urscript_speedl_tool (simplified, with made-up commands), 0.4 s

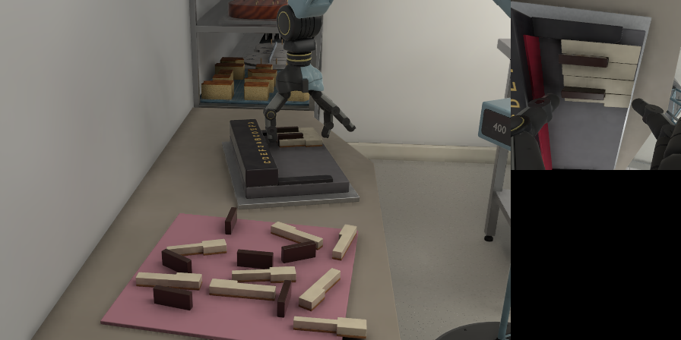R 108 532 1517, 2 100 1, 98 -3 17, 113, tips 0 -69 176, 30 125 156, 0 68 178, -30 125 156. Base. Camera 610, 0 39 92, 100 0 0

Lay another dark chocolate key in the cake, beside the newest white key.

speedl(in_tool([-0.051, -0.032, -0.100, 0.01, 0.02, -0.63]), a=5)
rq_move(111)
set_thumb([0.000, 0.018, 0.000])
set_index([0.000, 0.000, 0.000])
set_middle([0.000, -0.035, 0.000])
set_ring([0.000, 0.000, 0.000])
set_base([0.000, 0.000, 0.000])
